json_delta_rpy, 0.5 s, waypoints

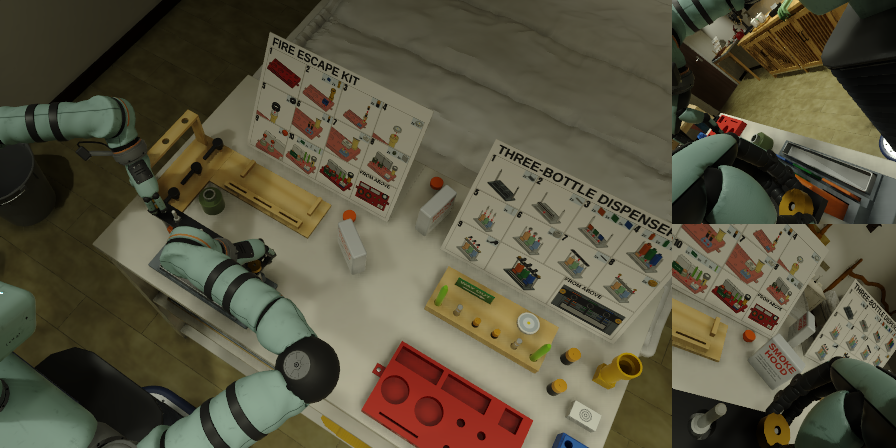R 506 -132 182, 0 0 -100, 85 -52 0, 16, tips 5 24 103, 20 52 105, 6 54 105. L 503 122 183, 0 0 -100, 37 93 0, 17, tips 15 -23 104, 21 -52 105, 4 -52 105. Base. Camera 237 -497 1192, 38 25 -89, 54 -84 0

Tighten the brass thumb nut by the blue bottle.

{"right": {"position": {"x": -0.4, "y": -0.8, "z": 0.5}, "rotation": {"roll": -0.1, "pitch": 0.0, "yaw": -1.5}, "grip": 0.02, "thumb": {"thumb_x": 18.5, "thumb_y": 29.9, "thumb_z": -14.0}, "index": {"index_x": -3.0, "index_y": -14.1, "index_z": -5.9}, "middle": {"middle_x": -1.6, "middle_y": -13.5, "middle_z": -6.3}}, "left": {"position": {"x": -0.9, "y": 0.3, "z": 0.5}, "rotation": {"roll": 0.2, "pitch": -0.3, "yaw": -1.3}, "grip": 0.03, "thumb": {"thumb_x": -0.3, "thumb_y": -28.2, "thumb_z": -12.1}, "index": {"index_x": -3.2, "index_y": 15.8, "index_z": -6.2}, "middle": {"middle_x": -0.1, "middle_y": 13.6, "middle_z": -6.6}}}
